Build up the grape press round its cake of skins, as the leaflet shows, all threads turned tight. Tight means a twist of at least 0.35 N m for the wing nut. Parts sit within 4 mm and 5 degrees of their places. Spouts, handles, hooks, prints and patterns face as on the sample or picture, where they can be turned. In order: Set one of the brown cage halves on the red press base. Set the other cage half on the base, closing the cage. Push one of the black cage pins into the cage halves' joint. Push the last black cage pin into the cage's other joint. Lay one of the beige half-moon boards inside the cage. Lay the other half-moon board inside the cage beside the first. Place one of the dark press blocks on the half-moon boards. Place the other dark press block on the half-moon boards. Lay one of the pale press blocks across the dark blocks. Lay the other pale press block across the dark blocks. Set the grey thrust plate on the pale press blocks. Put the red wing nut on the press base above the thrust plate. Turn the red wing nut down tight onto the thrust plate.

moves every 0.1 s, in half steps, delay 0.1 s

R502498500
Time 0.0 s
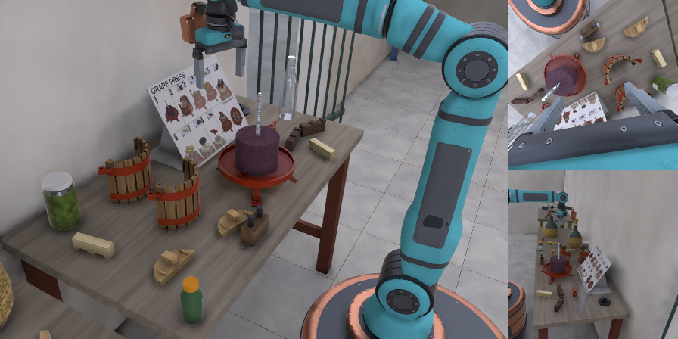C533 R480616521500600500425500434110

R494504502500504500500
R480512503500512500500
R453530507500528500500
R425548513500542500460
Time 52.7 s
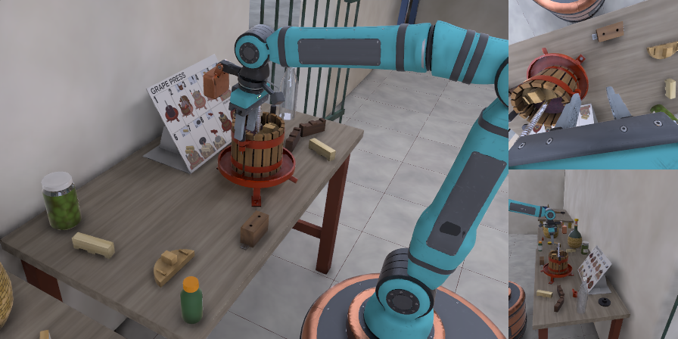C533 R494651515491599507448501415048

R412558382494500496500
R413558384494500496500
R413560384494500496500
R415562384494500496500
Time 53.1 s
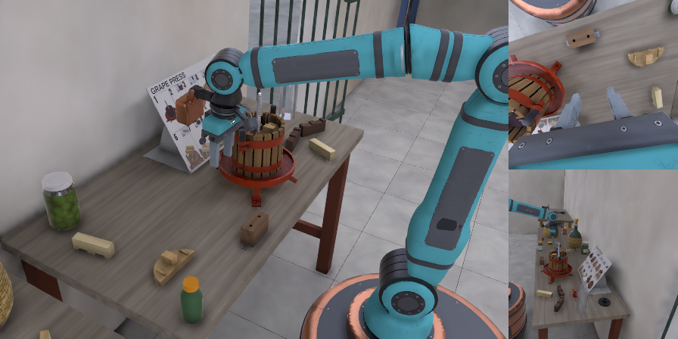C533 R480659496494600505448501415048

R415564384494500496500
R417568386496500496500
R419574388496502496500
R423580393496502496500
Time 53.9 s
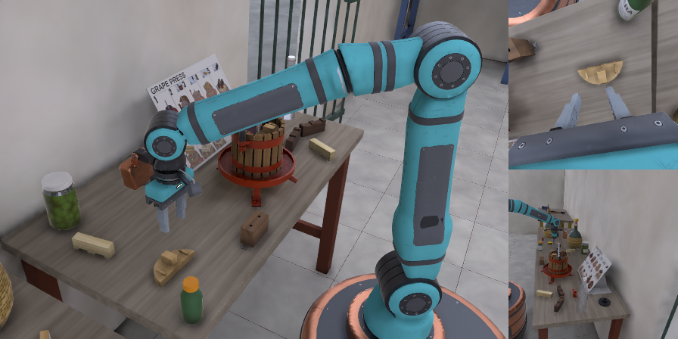C533 R455683463500600501447501415048

R495554490
R500532498
hold
R502506500
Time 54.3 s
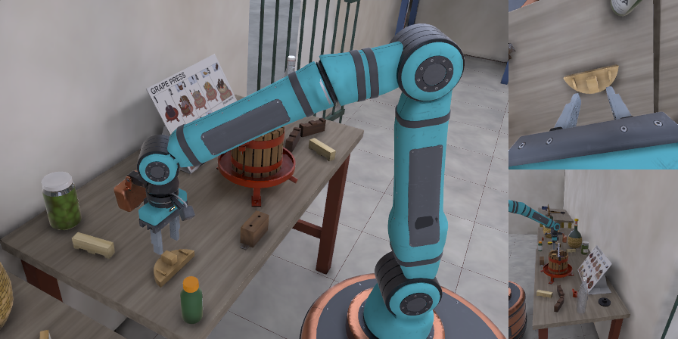C533 R452693459500600500447500415048

hold
hold
hold
hold
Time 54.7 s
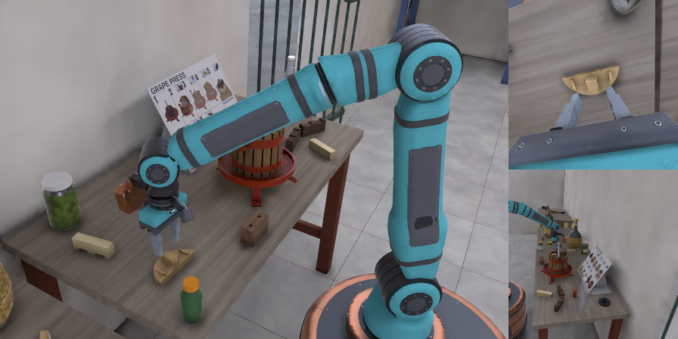C533 R452694459500600500447500415048

hold
hold
R504496500
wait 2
R502508500
R502522500
R502536500
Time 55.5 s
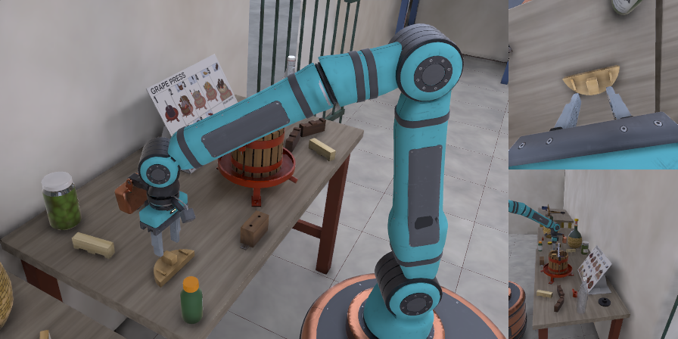C533 R452695459500600500447500415048

R502542500
R502538500
R502532500
hold
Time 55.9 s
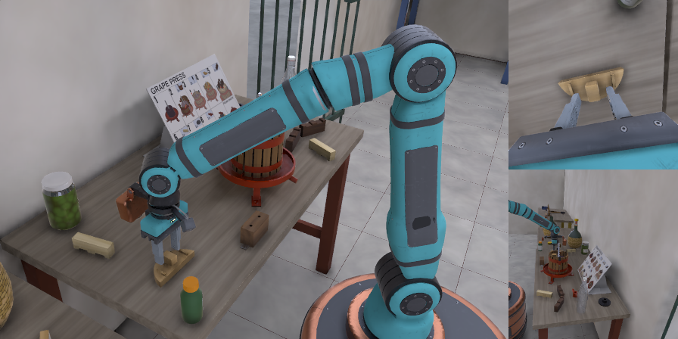C533 R452702459500600500447500415048

hold
hold
R502498500500500500460
R502498500500500500460
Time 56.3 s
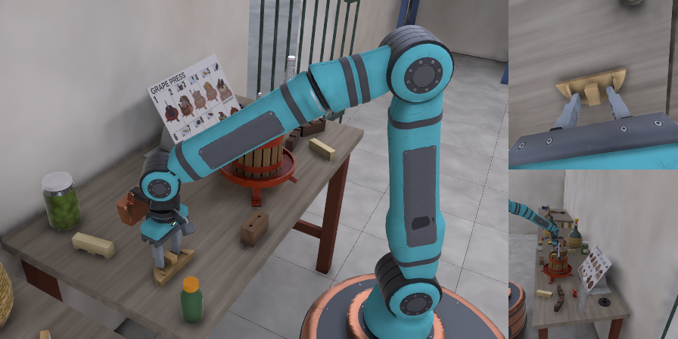C533 R452704459500600500447500415048

R502498500500500500460
R502498498500500500478
hold
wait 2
R502480500
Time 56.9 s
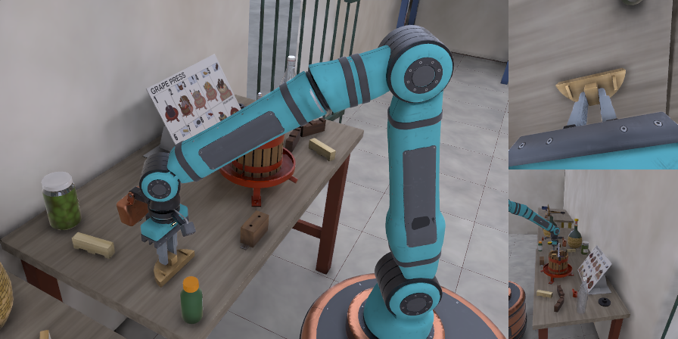C533 R452704459500600500447500415021

R504460504
R509428523
R517406545
R523394572
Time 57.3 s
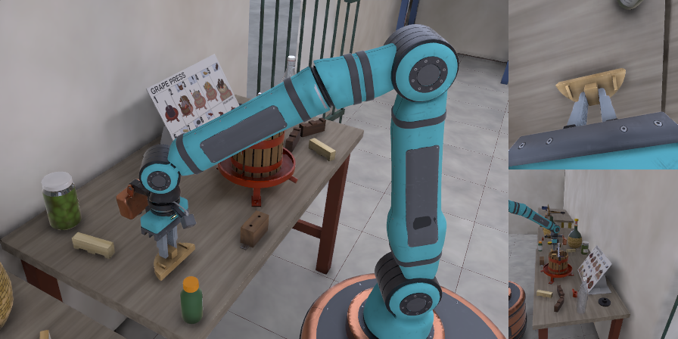C533 R453697461500600500447500415021

R530394590
R533402602500498500500
R535406611
R537410615
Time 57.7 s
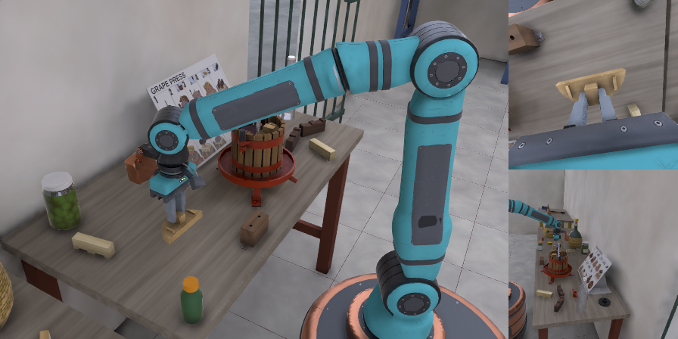C533 R457681475500600499447499415021

R538412617
R538414617502498500500
R538416619
R536416619
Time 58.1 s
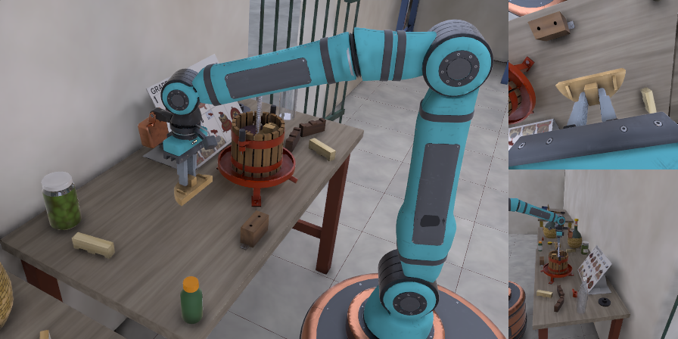C533 R462668493500600499448499415021

R536416621
R536416619502498498500
R538418621
R540420621
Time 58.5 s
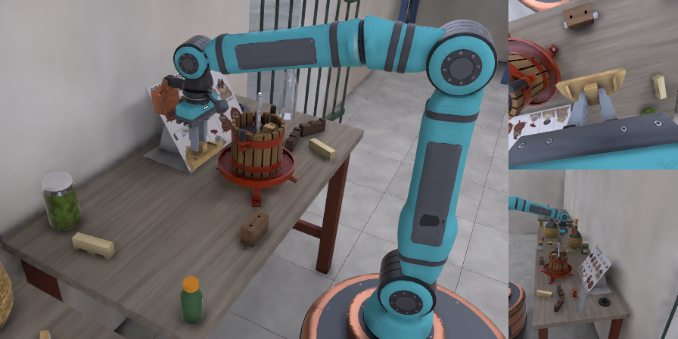C533 R468655512500600500449500414021

R542424621
R550432622
R556440624500498500500
R564454626
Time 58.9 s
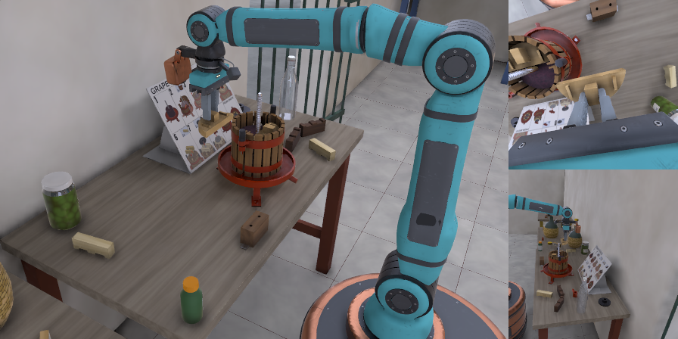C533 R474643532500600500449500414021

R572468625
R578486619
R583508606
R577536577
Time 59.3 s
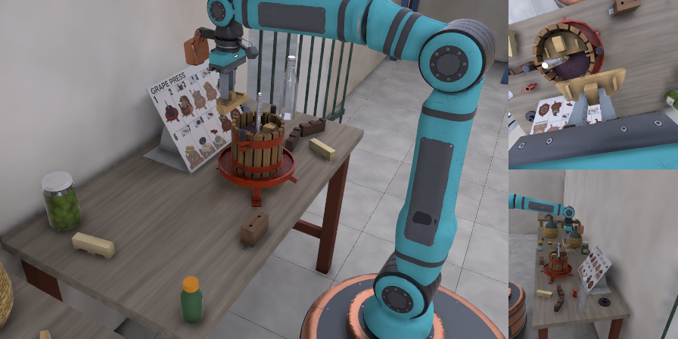C533 R485639551500600499450499414021

R567558545
R549566515
R534560498502498500500
R520542493
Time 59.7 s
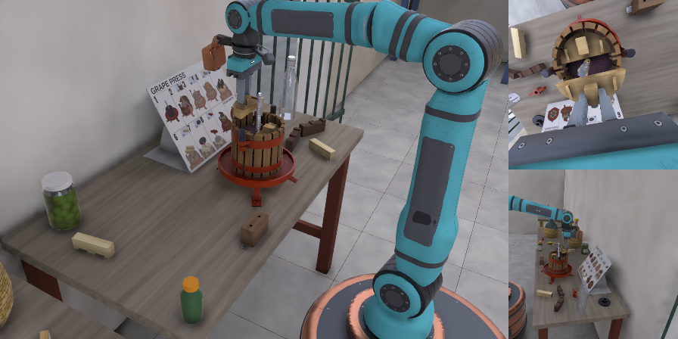C533 R495647559500600500450500414021

R512526495
hold
hold
hold
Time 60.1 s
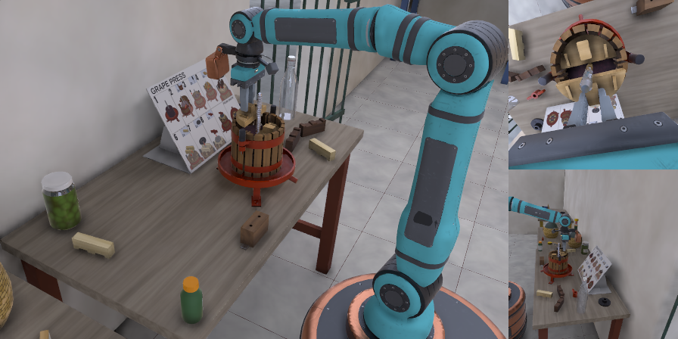C533 R497652558500600500450500413021

R502498498
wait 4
R500498498
hold
hold
R502500498
R502504498
R502510498
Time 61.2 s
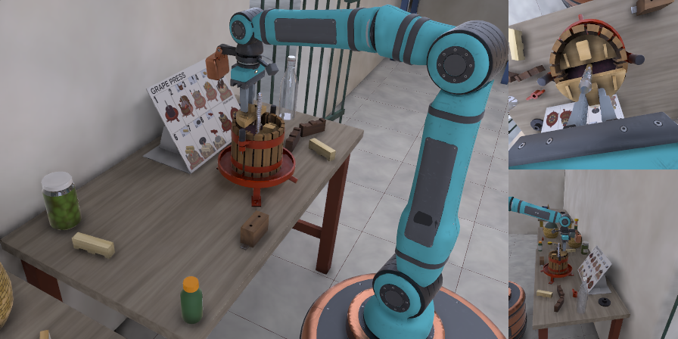C533 R497652558500600500450500413021

R500512498
R500512498
R500512498
R502512498
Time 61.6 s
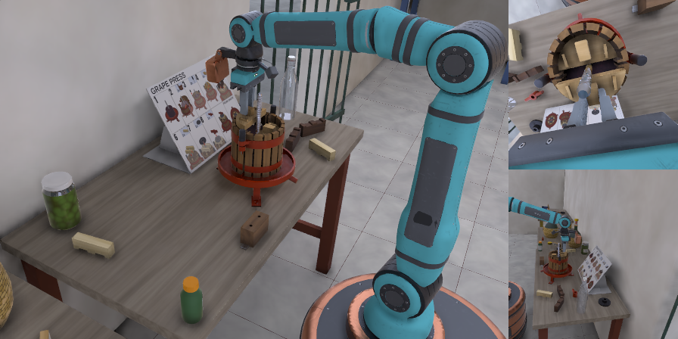C533 R497655558500600500450500413021

R502514498
R502514498
R502514498
R500512498
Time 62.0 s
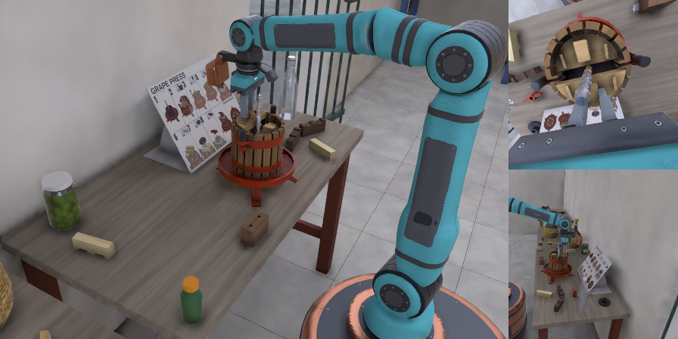C533 R497657558500600500450500413021

R500512500
R500512500
R502514500
R502514498
